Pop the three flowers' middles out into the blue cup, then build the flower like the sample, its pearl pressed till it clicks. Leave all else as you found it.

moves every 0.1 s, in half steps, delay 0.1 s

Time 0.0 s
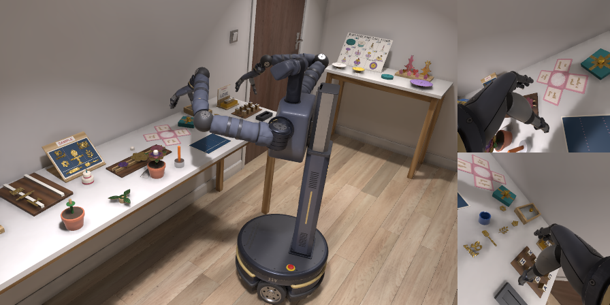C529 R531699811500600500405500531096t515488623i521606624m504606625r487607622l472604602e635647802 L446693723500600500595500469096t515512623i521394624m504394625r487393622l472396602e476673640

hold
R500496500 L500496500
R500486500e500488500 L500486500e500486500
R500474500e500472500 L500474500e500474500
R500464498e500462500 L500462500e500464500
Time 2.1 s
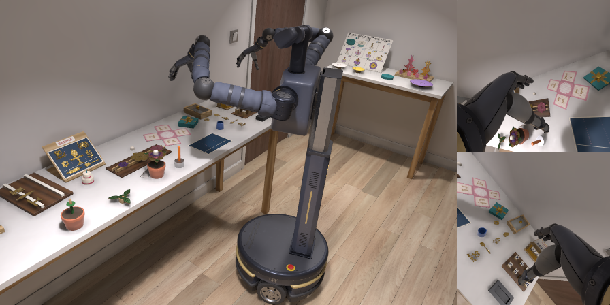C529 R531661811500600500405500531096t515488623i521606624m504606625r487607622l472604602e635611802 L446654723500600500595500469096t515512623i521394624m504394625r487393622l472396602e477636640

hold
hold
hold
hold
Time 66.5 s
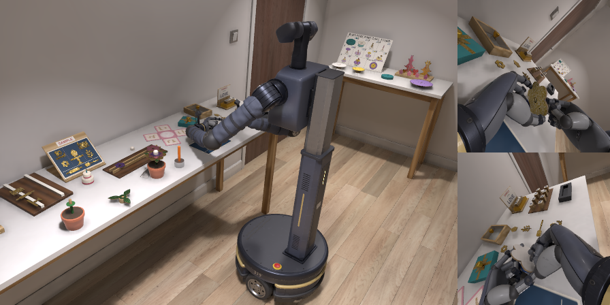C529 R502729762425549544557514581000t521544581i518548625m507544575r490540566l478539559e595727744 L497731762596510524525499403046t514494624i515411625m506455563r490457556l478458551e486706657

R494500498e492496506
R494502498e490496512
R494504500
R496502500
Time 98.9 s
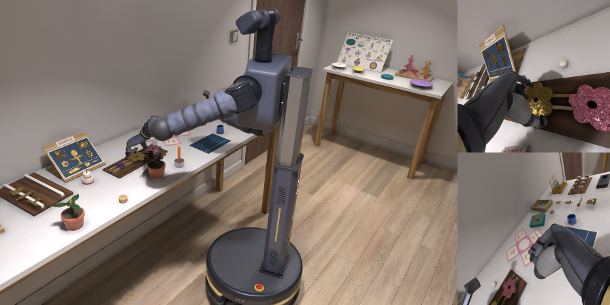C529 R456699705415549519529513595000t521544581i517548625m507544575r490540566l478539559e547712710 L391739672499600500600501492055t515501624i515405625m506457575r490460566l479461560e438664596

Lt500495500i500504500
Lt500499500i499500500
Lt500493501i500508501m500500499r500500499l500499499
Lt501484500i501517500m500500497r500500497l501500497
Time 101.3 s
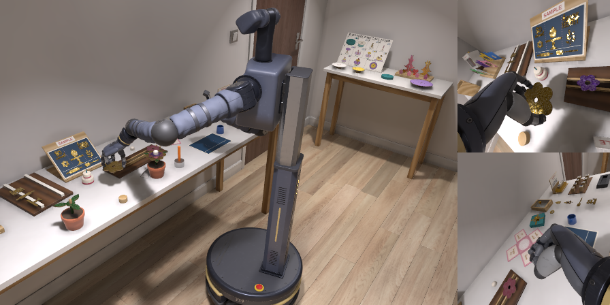C529 R456699705415549519529513595000t521544581i517548625m507544575r490540566l478539559e547711711 L378721615499600501599501511045t515494625i514412625m506456563r490458556l478458551e448647554

L471472382498488500500e537478452
L471474382500488500500e534478458
L471474380500488500500e530476464
L471472380500488500500
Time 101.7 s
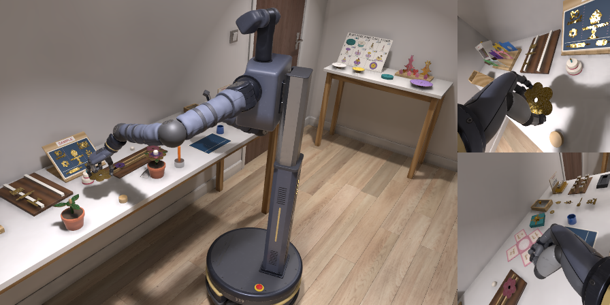C529 R456699705415549519529513595000t521544581i517548625m507544575r490540566l478539559e547711711 L372715588499600500598501520045t515494625i514412625m506456563r490458556l478458551e456641543

L473472382500488500500
L471472382500488500500
L471474382500490500500
L473476388498490502500t500478498i503522499m500499500r499499499
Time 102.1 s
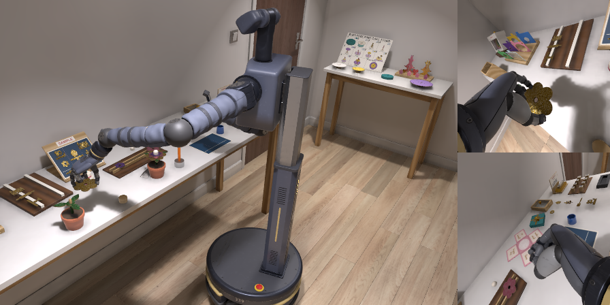C529 R456699705415549519529513595000t521544581i517548625m507544575r490540566l478539559e547711711 L366709561500600500596500529045t515494625i514412625m506456563r490458556l478458551e461638538

L477476400498490502500
L483482428500492500500
L490488454
L494494480
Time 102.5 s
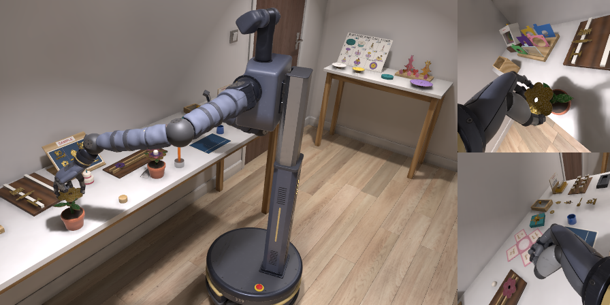C529 R456699705415549519529513595000t521544581i517548625m507544575r490540566l478539559e547711711 L361704541499600500594501535046t514494625i516412626m506455562r490457556l478458551e462637537

hold
hold
hold
L502500500
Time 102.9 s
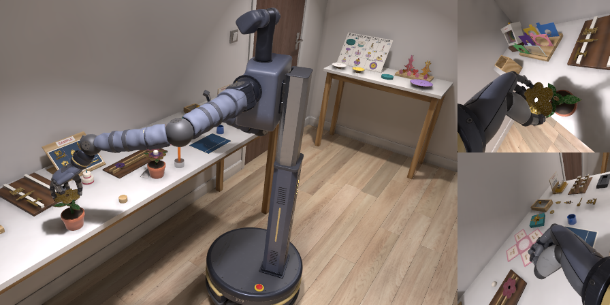C529 R456699705415549519529513595000t521544581i517548625m507544575r490540566l478539559e547711711 L360703537499600500594500535046t514494625i516412626m506455563r490457556l478458551e462637537

hold
hold
Lt503478499i500522499
L500502502
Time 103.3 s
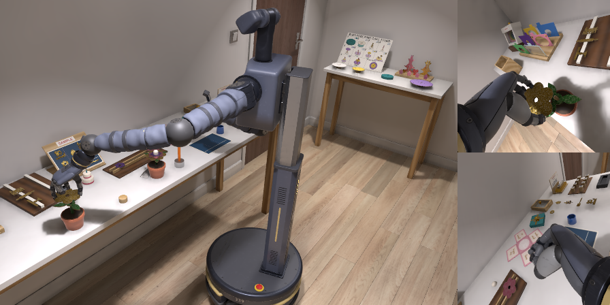C529 R456699705415549519529513595000t521544581i517548625m507544575r490540566l478539559e547711711 L360703537499600500594501535046t514494625i516412626m506455563r490457556l478458551e462637537

L496508512500498500500
L492518524498498500500
L490526534e484504516
L490530538498498500500e482506518
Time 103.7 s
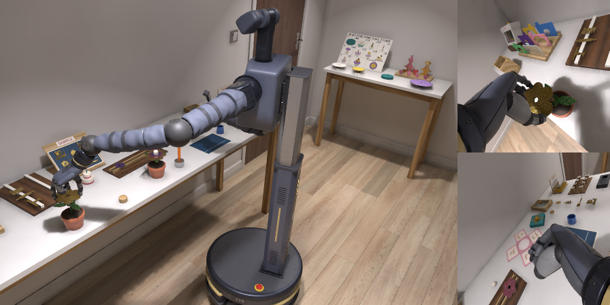C529 R456699705415549519529513595000t521544581i517548625m507544575r490540566l478539559e547711711 L359706540499600499593501536046t516494625i515411626m506455563r490457556l478458551e460638539

L492526528e484508516
L496522516
L500518506
L500516502t500478498
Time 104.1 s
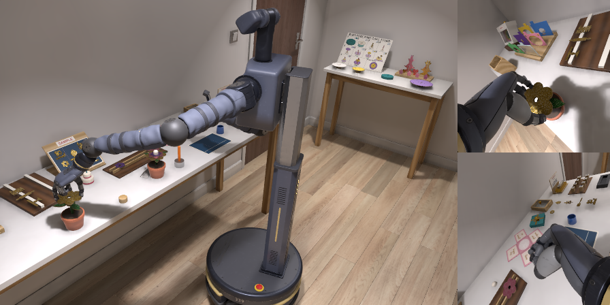C529 R456699705415549519529513595000t521544581i517548625m507544575r490540566l478539559e547711710 L357712546499600499593501537046t516494625i515412626m506455563r490457556l478458551e457640542

L500516500
L500516500
hold
L500502500
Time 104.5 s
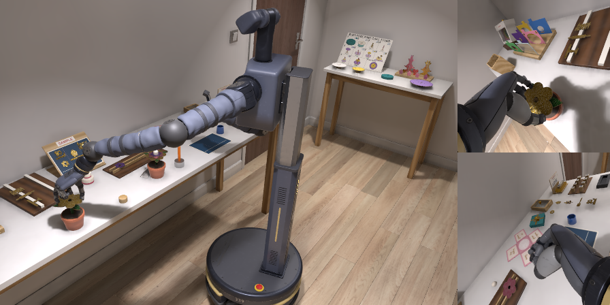C529 R456699705415549519529513595000t521544581i517548625m507544575r490540566l478539559e547711710 L357715546499600499593501537046t515494625i515411626m506455563r490457556l478458551e456641543

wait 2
Lt500489500i501511500
Lt500501500i500501500
Lt500501500i500499500
Lt500502500i500498500
Lt500503500i500496500
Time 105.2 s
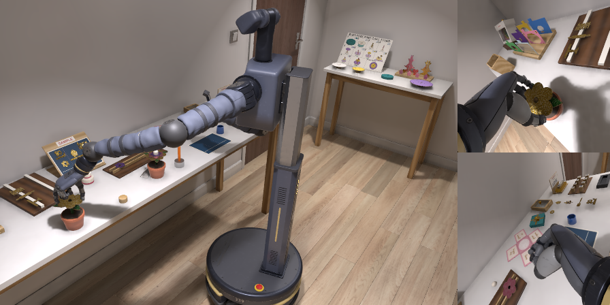C529 R456699705415549519529513595000t521544581i517548625m507544575r490540566l478539559e547711710 L357716546499600499593501537049t515496625i515410626m506455563r490457556l478458551e456641543

hold
Lt500503500m500500501r500500501l500500501
Lm500501505r500502504l500502504
Lt500502500i500499500m500502507r500501504l500501503
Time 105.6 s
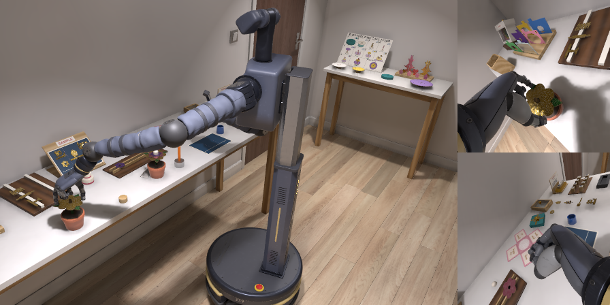C529 R456699705415549519529513595000t521544581i517548625m507544575r490540566l478539559e547711710 L357715546499600499593501537053t515499625i515406626m506455563r490457556l478458551e456641543

Lm500502508r500502506l501502505
Lm500500506l501500503
Lm500500504r500500504l500499503
Lr500500502l500500502
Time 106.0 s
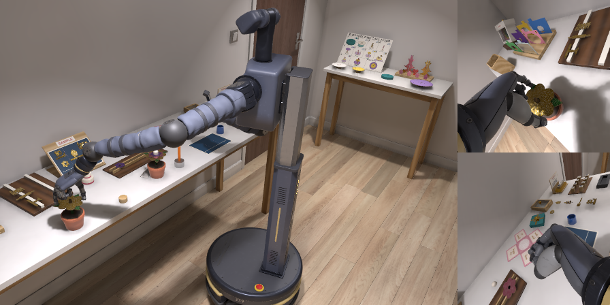C529 R456699705415549519529513595000t521544581i517548625m507544575r490540566l478539559e547711710 L357715546499600499593501537055t515501625i515405626m506457572r490460562l478460556e456641543

L502490504m500500501r500500502
L504472508r500500502
L512462532500508500500l501500501
L525464570500518500500l501500501
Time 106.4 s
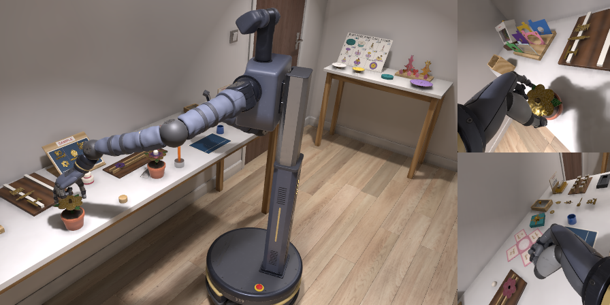C529 R456699705415549519529513595000t521544581i517548625m507544575r490540566l478539559e547711710 L358713546499600499593501537055t515501625i515405626m506457574r490460565l478460558e457640542

L535470600500524500500
L539474614500528500500l500501501
L541480618500530500500
L541484618502530500500e496492502
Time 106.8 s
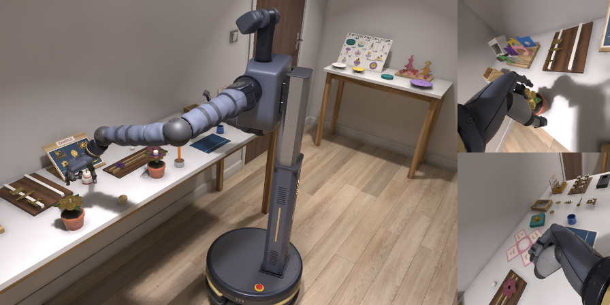C529 R456699705415549519529513595000t521544581i517548625m507544575r490540566l478539559e547711710 L364706566499600498598502521055t515501625i515405626m506457574r490459566l479461559e460638539

L543488618502528498500e490492508
L541490620500528498500
L541494620500530500500
L541498620502530500500
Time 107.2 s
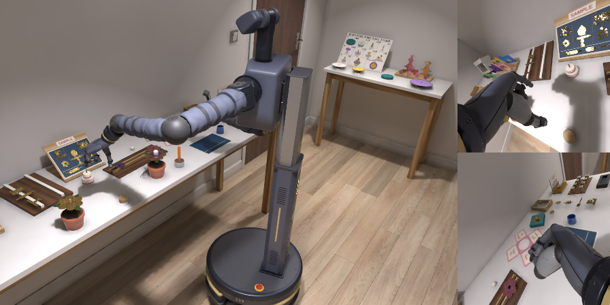C529 R456698705415549519529513595000t521544581i517548625m507544575r490540566l478539559e547711710 L373703593499600499600501499055t515501625i515405626m506457574r490459566l478461560e458637540

L543500620502528498500
L543502620500528498500e466506538
L541502618500528500500e462504546
L541500620500530500500e461510552
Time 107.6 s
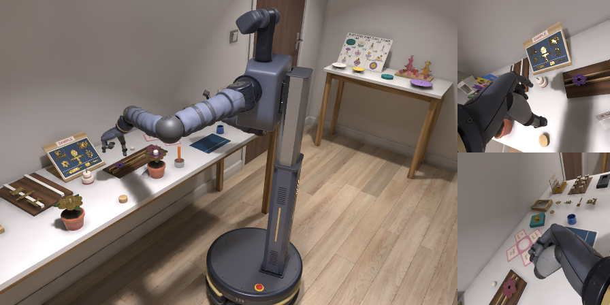C529 R456699705415549519529513595000t521544581i517548625m507544575r490540566l478539559e547711710 L383703619499600500597501477055t515501625i515405626m506457574r490459566l478461560e451639548

L543502620500530500500e461514558
L543502618502528500500e461512564
L541506618502528500500e463514570
L541508618500528500500e465514576
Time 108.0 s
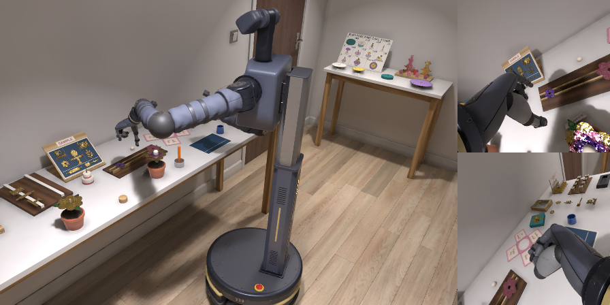C529 R456699705415549519529513595000t521544581i517548625m507544575r490540566l478539559e547712710 L391703643498600500591501458055t515501625i515405626m506457574r490459566l478461560e443642560

L541512618500528500500e469516580
L541518618502530500500e473518586
L541528616502530500500e479520588
L539540610502530500500
